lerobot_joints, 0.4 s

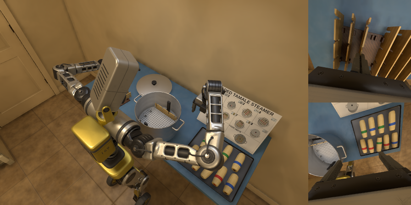R joints 143 65 -118 102 -65 106 -144, 377 -338 353, 0 0 -100, 0 -100 0, 110. L joints 102 90 -118 102 86 -74 3, 345 481 71, 0 1 -100, -17 -98 -1, 3. Torso joints 471. Base. Camera -181 -513 1109, 47 43 -77, 66 -75 -2
{"right_j1.pos": 142.9, "right_j2.pos": 65.0, "right_j3.pos": -117.6, "right_j4.pos": 102.4, "right_j5.pos": -64.9, "right_j6.pos": 106.0, "right_j7.pos": -144.2, "right_grip.pos": 100, "left_j1.pos": 101.8, "left_j2.pos": 89.8, "left_j3.pos": -118.0, "left_j4.pos": 101.8, "left_j5.pos": 86.3, "left_j6.pos": -74.3, "left_j7.pos": 2.6, "left_grip.pos": 3, "t1.pos": 471.4, "forward.pos": 0.0, "left.pos": 0.0, "turn_left.pos": 0.0}

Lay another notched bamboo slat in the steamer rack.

{"right_j1.pos": 142.9, "right_j2.pos": 65.1, "right_j3.pos": -117.6, "right_j4.pos": 102.4, "right_j5.pos": -64.9, "right_j6.pos": 106.0, "right_j7.pos": -144.2, "right_grip.pos": 100, "left_j1.pos": 107.5, "left_j2.pos": 91.6, "left_j3.pos": -107.8, "left_j4.pos": 106.1, "left_j5.pos": 89.7, "left_j6.pos": -89.7, "left_j7.pos": 0.8, "left_grip.pos": 0, "t1.pos": 471.4, "forward.pos": 0.0, "left.pos": 0.0, "turn_left.pos": 0.0}
